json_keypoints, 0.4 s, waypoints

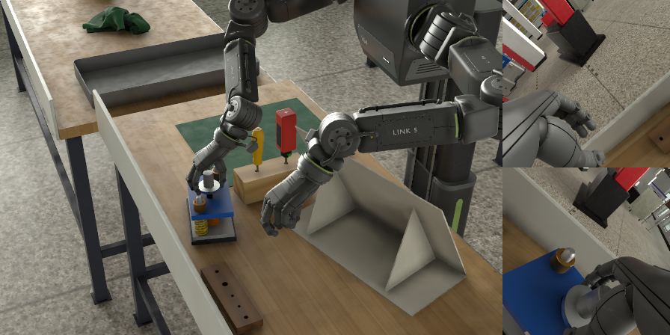R 557 29 104, -1 0 -100, 100 6 -1, 46, tips 13 11 105, 20 69 105, 5 70 105, -8 34 53, -18 33 48. L 524 448 296, 0 0 -100, -100 -10 0, 24, tips 13 -21 105, 20 -58 106, 5 -58 105, -9 -34 55, -19 -34 49. Base. Camera 874 1370 1093, -25 -79 -56, -95 31 -1
{"right": {"points": [558.3, 28.5, 223.5, 523.9, 26.7, 103.9, 590.1, 30.5, 103.2], "thumb": [12.5, 10.8, 104.6], "index": [20.2, 69.3, 105.2], "middle": [5.4, 70.2, 105.0], "ring": [-8.2, 33.5, 53.4], "little": [-18.0, 33.1, 48.3]}, "left": {"points": [523.9, 448.7, 415.9, 502.1, 446.3, 295.8, 545.8, 450.7, 295.9], "thumb": [12.7, -21.3, 104.9], "index": [20.2, -57.7, 105.5], "middle": [4.9, -57.9, 105.5], "ring": [-8.6, -34.1, 55.2], "little": [-18.6, -34.2, 48.6]}, "base": [0.0, 0.0, 0.000]}

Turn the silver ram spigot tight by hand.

{"right": {"points": [559.2, 28.9, 222.7, 532.8, 49.0, 102.9, 583.0, 8.6, 102.4], "thumb": [13.5, 10.2, 104.7], "index": [20.3, 69.7, 105.2], "middle": [5.5, 70.6, 105.0], "ring": [-8.2, 33.5, 53.7], "little": [-18.6, 33.1, 47.8]}, "left": {"points": [524.2, 449.1, 415.7, 502.3, 446.6, 295.7, 546.1, 450.9, 295.7], "thumb": [11.9, -21.1, 104.9], "index": [20.2, -57.8, 105.5], "ring": [-8.6, -34.2, 54.9], "little": [-18.3, -34.2, 48.2]}, "base": [0.1, 0.0, 0.000]}
